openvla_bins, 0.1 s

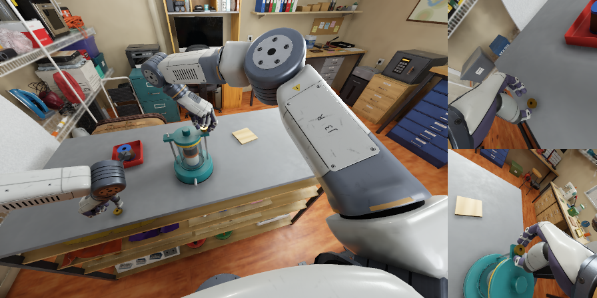R -75 -83 556, 0 71 71, 99 11 -11, 28, tips 15 25 124, 24 68 125, 6 68 125, -10 43 57, -22 42 51. L -393 200 523, 1 71 71, 100 -1 0, 37, tips 15 -21 125, 23 -73 125, 6 -73 125, -10 -40 66, -21 -39 60. Base. Camera 568, 0 -70 -71

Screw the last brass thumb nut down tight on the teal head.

128 128 128 128 98 99 87 128 128 128 128 128 128 128 128 128 128 128 130 128 128 129 128 128 128 128 128 128 98 128 128 128 128 128 128 128 128 128 128 128 128 128 128 128 128 128 128
